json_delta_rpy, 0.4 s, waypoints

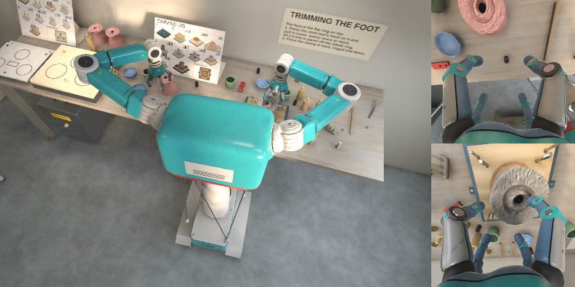R 406 -216 174, 1 1 -100, 81 59 1, 74, tips 0 -48 123, 58 0 123, 0 39 123, -42 0 123. L 357 376 187, 0 1 -100, 58 -82 -1, 90, tips 0 52 123, 51 0 123, 0 -52 123, -52 0 123. Base. Camera -571 -129 1256, 50 11 -86, 22 -98 0

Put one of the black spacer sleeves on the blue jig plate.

{"right": {"position": {"x": 33.9, "y": -39.8, "z": 2.2}, "rotation": {"roll": -0.3, "pitch": 0.0, "yaw": -5.6}, "grip": 0.35, "thumb": {"thumb_x": 0.0, "thumb_y": 16.3, "thumb_z": 0.0}, "index": {"index_x": 0.5, "index_y": 0.0, "index_z": -0.1}, "middle": {"middle_x": 0.0, "middle_y": -14.3, "middle_z": 0.0}, "ring": {"ring_x": 15.4, "ring_y": 0.0, "ring_z": 0.0}}, "left": {"position": {"x": 0.1, "y": -0.1, "z": 0.0}, "thumb": {"thumb_x": 0.0, "thumb_y": -0.1, "thumb_z": 0.1}, "index": {"index_x": -0.7, "index_y": 0.0, "index_z": 0.0}, "middle": {"middle_x": 0.0, "middle_y": 0.6, "middle_z": 0.4}, "ring": {"ring_x": -0.3, "ring_y": 0.0, "ring_z": 0.0}}, "base": {"forward": 0.2, "left": 0.0, "turn_left": 0.0}}
